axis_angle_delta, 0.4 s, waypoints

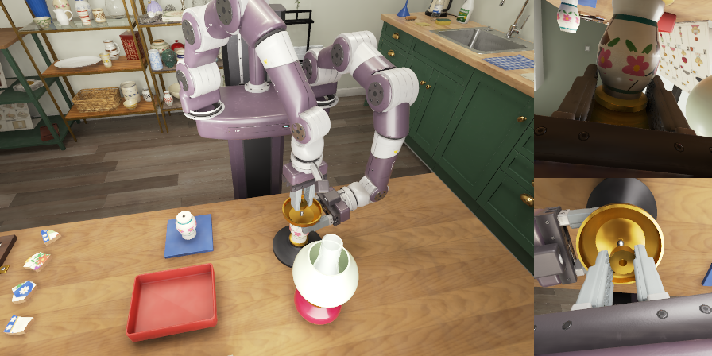R 426 37 995, 0 0 -100, 28 -96 0, 27. L 427 41 924, 17 -96 -21, 99 17 1, 55. Base. Camera 901 -139 1525, -73 13 -67, 18 98 0

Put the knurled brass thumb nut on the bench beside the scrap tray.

right position: 0.0 -5.0 1.2; rotation: -0.01 0.01 -1.00 24.5; gripper: 1.9
left position: 0.0 0.0 0.0; rotation: -0.06 -0.83 0.56 0.1; gripper: 5.1
base: 0.0 0.0 0.0
